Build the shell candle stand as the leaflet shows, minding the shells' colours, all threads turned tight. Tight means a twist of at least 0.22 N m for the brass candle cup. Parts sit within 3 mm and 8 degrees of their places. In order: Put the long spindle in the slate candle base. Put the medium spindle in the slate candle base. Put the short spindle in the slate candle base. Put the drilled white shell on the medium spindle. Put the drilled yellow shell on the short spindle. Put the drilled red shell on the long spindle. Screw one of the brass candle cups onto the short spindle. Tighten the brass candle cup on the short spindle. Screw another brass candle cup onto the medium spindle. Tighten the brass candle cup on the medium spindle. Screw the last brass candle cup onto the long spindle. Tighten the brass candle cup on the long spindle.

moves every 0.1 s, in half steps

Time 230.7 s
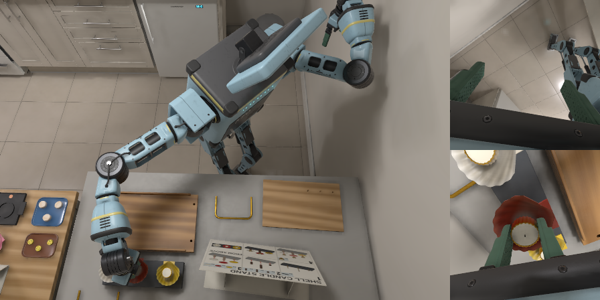C563 R410806280501600500540500592035e397746356 L612753513500600500427500432110e619730443

R500500500500610500500
R500500500500602500510e500504497
R500500500500564500508
R500500500500524500500
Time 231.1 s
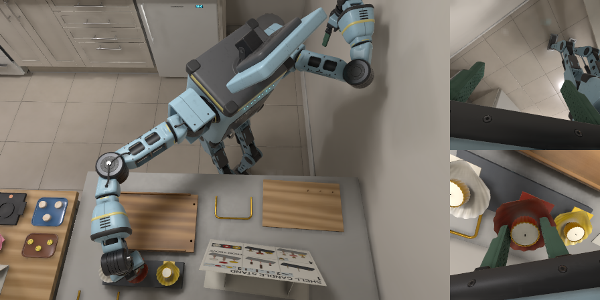C563 R410806280501600500584500555043e397747356 L612753513500600500427500432110e619730443

hold
R500500500500492500500
R500500500500454500500
R500500500500414500500
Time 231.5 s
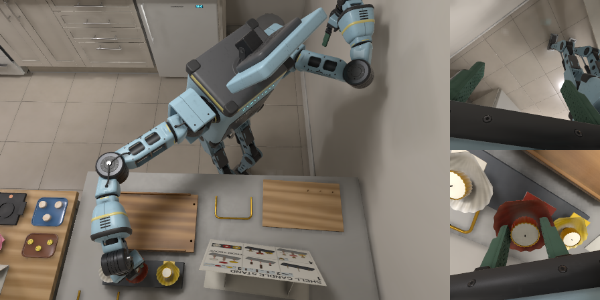C563 R410806280501600500570500571043e397747356 L612753513500600500427500432110e619730443

R500500500500394500500
R500500500500392500500
R500500500500390500500e499508501
R500500500500390500500
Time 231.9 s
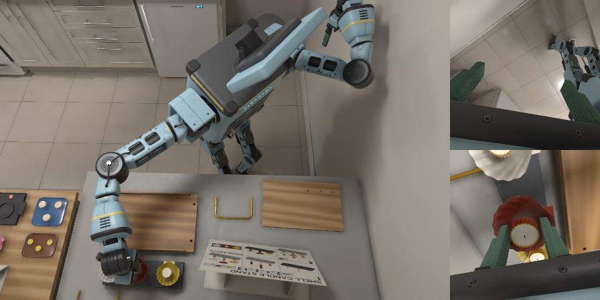C563 R409806280500600500508500600043e397747356 L612753513500600500427500432110e619730443

R501500499500390500500
R500502500500390500500
R500500500500390500500
R500498500500390500500
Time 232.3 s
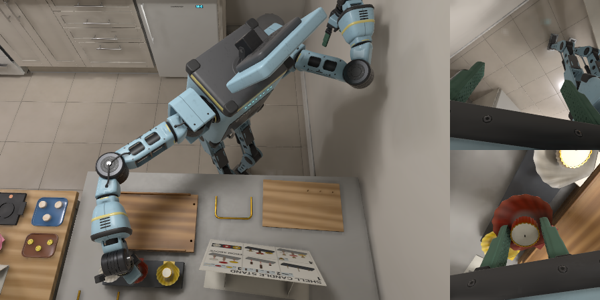C563 R410806280501600500426500567043e397747356 L612753513500600500427500432110e619730443

R500500500500390500500
R500500500500390500500e498506504
R500500500499390499500
R500500500499390499500
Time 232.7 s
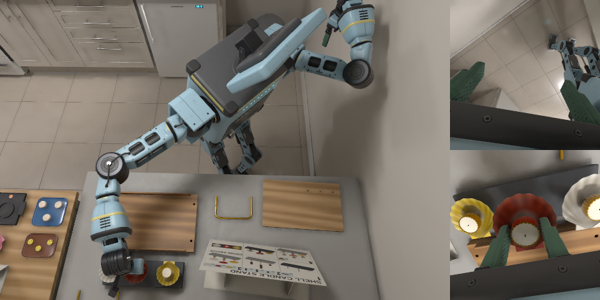C563 R410806280501600499400501492043e397747356 L612753513500600500427500432110e619730443

R500500500500392500500
R500500500500392500500
R500500500500390500500e500502500
R500500500500390500500
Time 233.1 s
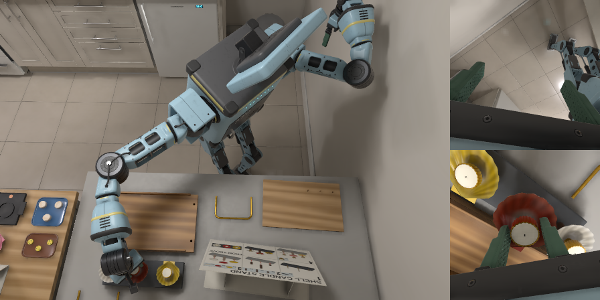C563 R410806280501600500437500422043e397747356 L612753513500600500427500432110e619730443

R500500500500390500500
R500498500500392500500
R500500500500390500500e500506497
R500500500500390500500
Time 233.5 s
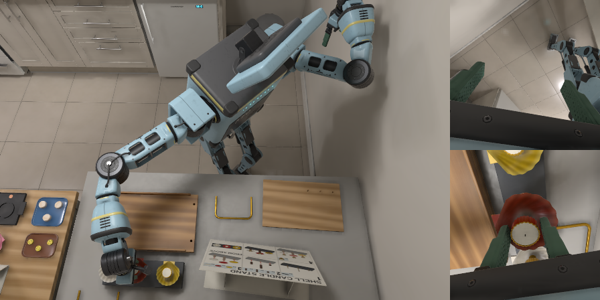C563 R410806280501600500513500401043e397747356 L612753513500600500427500432110e619730443

R500500500500390500500
R499502501500392500500
R500500500500392500500
R500500500500390500500e500504500
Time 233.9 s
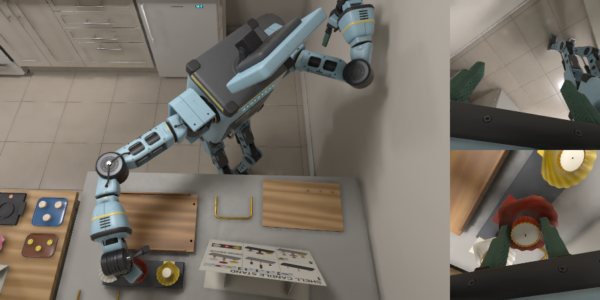C563 R410806280501600500574499433043e397747356 L612753513500600500427500432110e619730443

R501500499500390500500
R500500500500398500500
R500498500500436500500
R500500500500476500500
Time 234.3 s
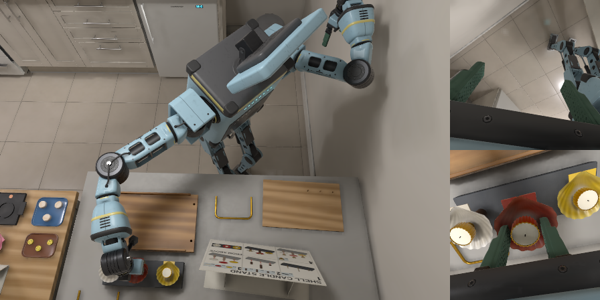C563 R410806280501600500600499494043e397747356 L612753513500600500427500432110e619730443

hold
R500502500500500500487
hold
hold
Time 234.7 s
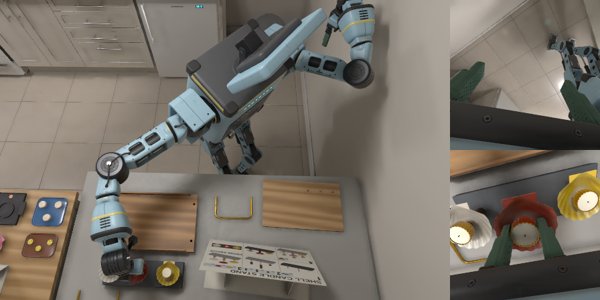C563 R410806280501600500600499497035e397747356 L612753513500600500427500432110e619730443

hold
hold
hold
R500500500500500500490
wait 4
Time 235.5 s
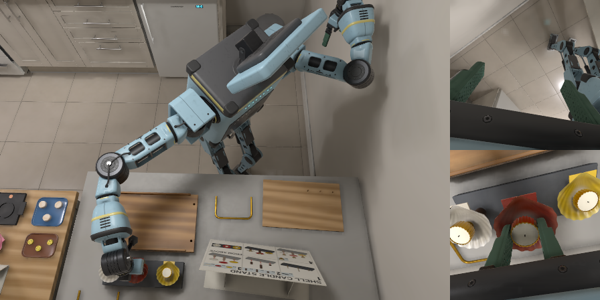C563 R410806280501600500600499497035e397747356 L612753513500600500427500432110e619730443

R500500500500546500504
R500500500500592500500e500504497
R500500500500612500500
R500500500500610500500
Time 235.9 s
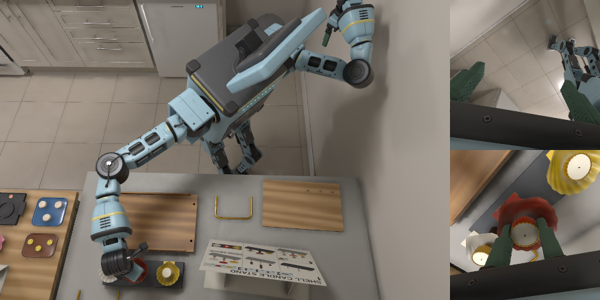C563 R410806280501600500584499446035e396747356 L612753513500600500427500432110e619730443

R500500500500610500500
R500500500500612500500
R500500500500612500500e500504497
R500500500500612500500
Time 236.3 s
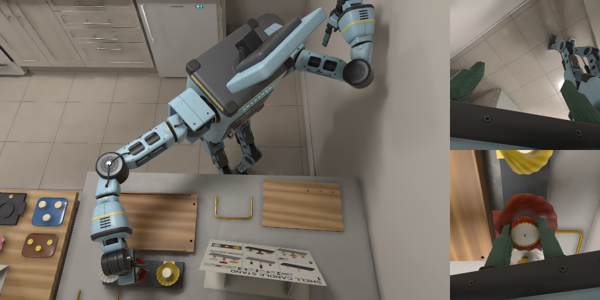C563 R410806280501600500518499402035e397747356 L612753513500600500427500432110e619730443

R500500500500612500500
R500500500500610500500
R500500500500612500500
R500500500500612500500e500502500
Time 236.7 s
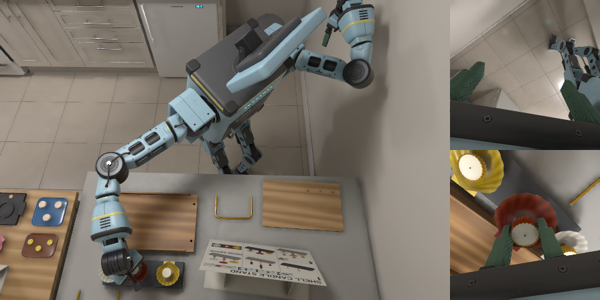C563 R410806280500600500432500427035e397746356 L612753513500600500427500432110e619730443

R500500500500612500500
R500500500500612500500
R500500500500612500500e498502504
R500500500500612500500
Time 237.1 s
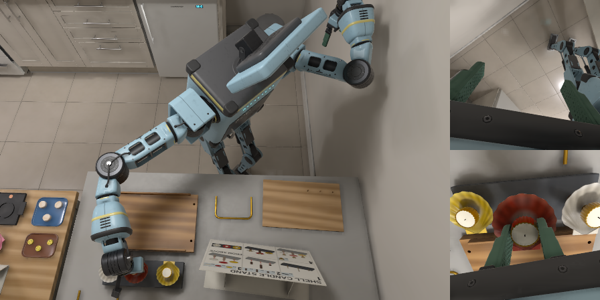C563 R410806280500600500400500501035e397747356 L612753513500600500427500432110e619730443

R500500500500612500500
R500500500500612500500
R500500500500612500500
R500500500500614500500e498504504
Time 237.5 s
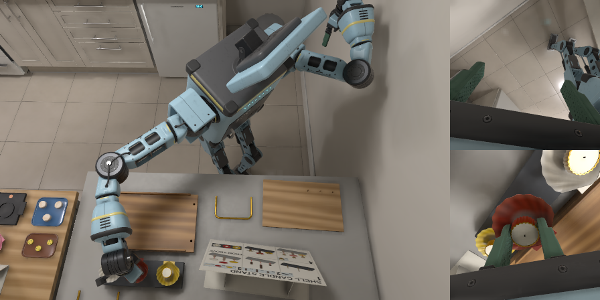C563 R410806280501600500432501573035e397746356 L612753513500600500427500432110e619730443

R500500500500616500500
R500500500500608500500
R500500500500570500504
R500500500500528500504
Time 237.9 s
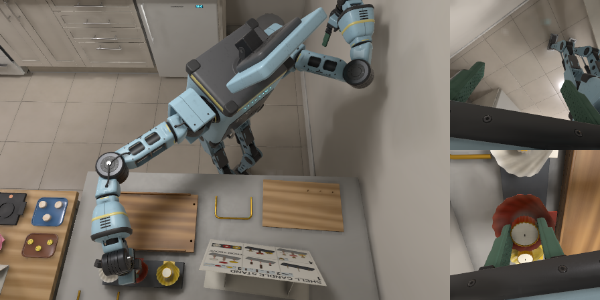C563 R410806280501600500485501599035e397747356 L612753513500600500427500432110e619730443

hold
hold
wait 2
R500500500500502500510
R500500500500502500508
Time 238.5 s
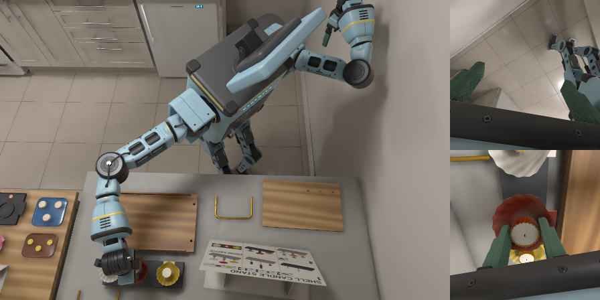C563 R410806280501600500486500599044e397747356 L612753513500600500427500432110e619730443

hold
R500500500
hold
hold
R500484500500500500507
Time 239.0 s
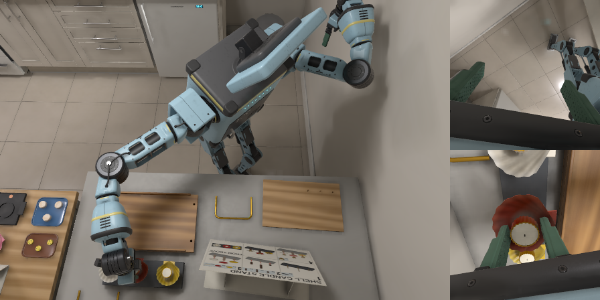C563 R410806280501600500487500599043e397746356 L612753513500600500427500432110e619730443

R499466501500498503518
R500446506498488507500
R502436511498478513504
R502440514496474517500
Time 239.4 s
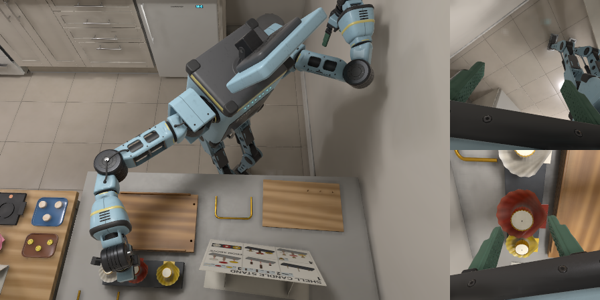C563 R410794282494600498476501597064e396745357 L612753513500600500427500432110e619730443

R502452514495470518504e491498514
R502460514494470517500
R504462513495470515503
R504462513494470517500
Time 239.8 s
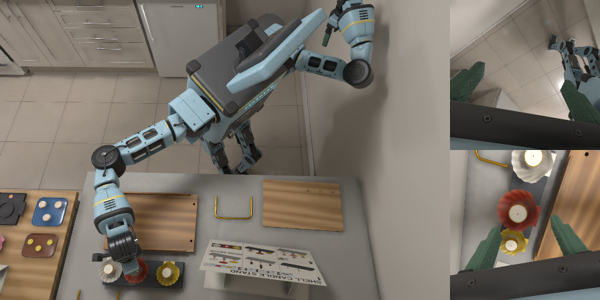C563 R410785285483598491455501589071e394744361 L612753513500600500427500432110e619730443

R505462512492468515503
R504462513491470514500
R502464511491472514500
R502472509491478511500
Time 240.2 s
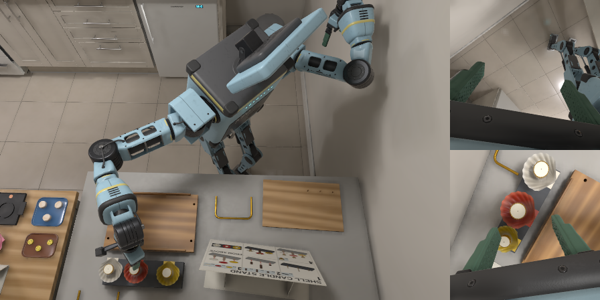C563 R411778287475595479437501577074e391742365 L612753513500600500427500432110e619730443

R504482504495486507500
R501492501497494503500
R501498499500498500500
R500500500
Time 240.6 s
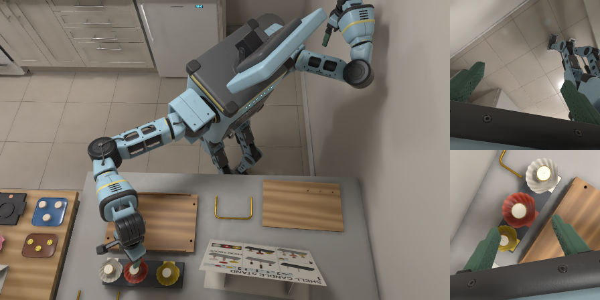C563 R411776287475594477433501575074e390741367 L612753513500600500427500432110e619730443

hold
hold
hold
hold
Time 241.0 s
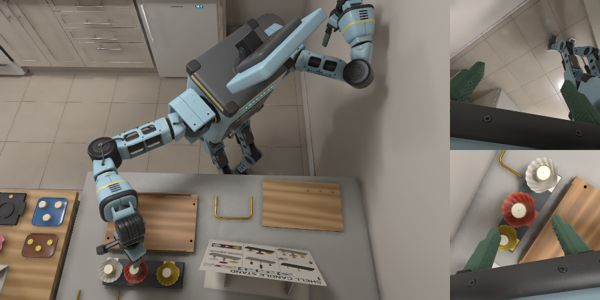C563 R411776288475594477433500575074e390741367 L612753513500600500427500432110e619730443

hold
hold
hold
hold
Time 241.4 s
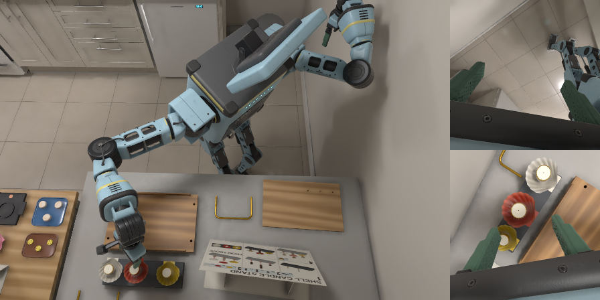C563 R411776288475594477433500575074e390741367 L612753513500600500427500432110e619730443

done
